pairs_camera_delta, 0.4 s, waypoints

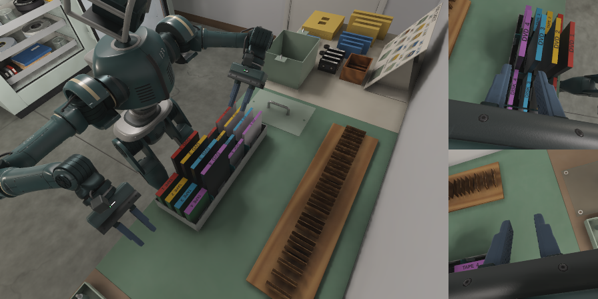R -187 198 619, 63 72 28, -57 68 -47, 30. L 41 -140 838, -33 92 22, -84 -39 38, 33. Base. Camera 892, -7 -60 -79

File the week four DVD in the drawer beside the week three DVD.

R: position x=+0 y=+1 z=+0 | L: position x=+1 y=-5 z=-3 rotation rx=+0.3 ry=-0.1 rz=+0.2 grip=+27 | base forward=+0 left=+0 turn_left=+0.0
